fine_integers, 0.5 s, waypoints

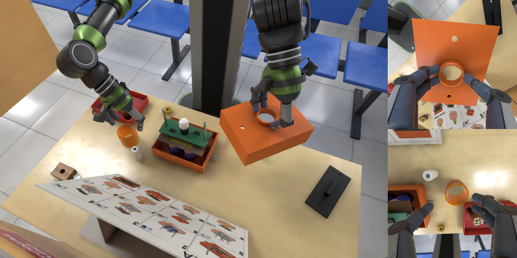R 534 -148 107, -1 -2 -100, -8 -100 2, 72, tips 0 -45 146, 12 45 147, -12 44 147. L 513 245 249, 0 0 -100, 79 61 0, 40, tips 0 28 144, 12 -30 146, -12 -29 146. Base. Camera 888 181 693, -54 -17 -82, -27 96 -2
53397,-14762,10682,31179,-1175,-175,7222,0,-4505,14564,1151,4461,14653,-1152,4393,14653,51252,24524,24858,13850,28180,-60,4013,0,2766,14378,1152,-3024,14635,-1151,-2890,14602,0,0,0

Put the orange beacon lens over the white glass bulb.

53457,-15815,8970,31137,-1177,-82,7272,0,-4503,14564,1151,4395,14714,-1152,4429,14654,51082,6508,28653,22351,22060,-155,2535,0,-836,12677,1151,389,13337,-1151,242,13427,1,-7,1
